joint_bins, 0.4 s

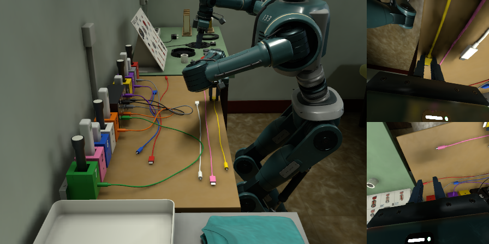R joints 84 76 -72 123 87 -91 38, 401 -317 181, 21 3 -98, -15 99 -1, 26. L joints 72 13 -97 113 63 -68 20, 309 -87 15, 4 -34 -94, 99 13 0, 16. Torso joints 314. Base. Camera 216 1451 638, 13 -89 -43, -99 -14 -2

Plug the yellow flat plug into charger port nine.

128 129 128 129 128 128 128 59 134 128 134 134 135 121 131 1 128 128 128 128
